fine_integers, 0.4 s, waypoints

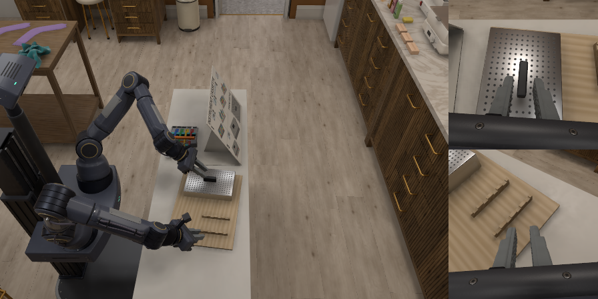R 570 -219 106, 57 43 -71, 60 -80 0, 16. L 573 80 103, 66 -8 -75, -12 -99 -1, 25. Base. Camera 688 -910 1306, -2 68 -73, 100 1 -1
57022,-21877,10604,-25573,-8559,-10611,1630,57270,8010,10331,28945,-1856,11047,2487,0,0,0

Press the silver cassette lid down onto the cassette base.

57072,-21910,10637,-25599,-8613,-10614,1630,59501,7763,6737,28903,-1861,11104,3187,4,-13,3
